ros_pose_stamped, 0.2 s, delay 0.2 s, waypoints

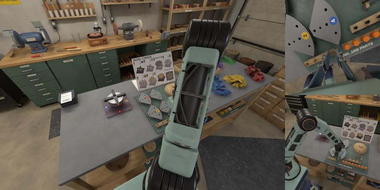R 347 -305 47, 0 0 -100, -16 -99 0, 22. Base. Camera -5 99 716, 66 -31 -68, -43 -90 0
pose: {position: {x: 0.3475, y: -0.3046, z: 0.0469}, orientation: {x: 0.997, y: -0.081, z: 0.001, w: 0.001}}
gripper: {position: 0.0224}
base: {forward: 0.0000, left: 0.0000, turn_left: 0.000}

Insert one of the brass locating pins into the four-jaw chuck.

pose: {position: {x: 0.3471, y: -0.3045, z: 0.0474}, orientation: {x: 0.997, y: -0.081, z: 0.001, w: 0.002}}
gripper: {position: 0.0004}
base: {forward: -0.0003, left: -0.0001, turn_left: 0.000}
